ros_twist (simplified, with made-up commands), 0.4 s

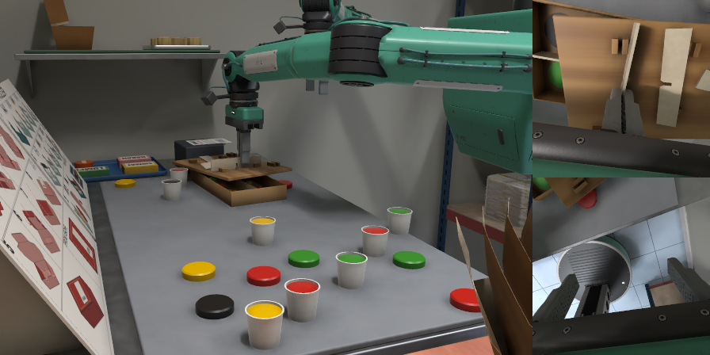R 414 -284 239, 0 0 -100, 0 -100 0, 110. L 604 -219 84, 0 1 -100, 27 -96 -1, 2. Base. Camera 770 993 332, -17 -96 -23, -98 18 0

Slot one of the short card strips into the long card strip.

right_twist: {linear: {x: 0.000, y: 0.001, z: 0.000}, angular: {x: 0.00, y: 0.00, z: 0.00}}
right_gripper: {position: 0.110}
left_twist: {linear: {x: -0.006, y: 0.057, z: 0.049}, angular: {x: -0.01, y: -0.01, z: -0.02}}
left_gripper: {position: 0.000}
cmd_vel: {linear: {x: 0.000, y: 0.000}, angular: {z: 0.000}}
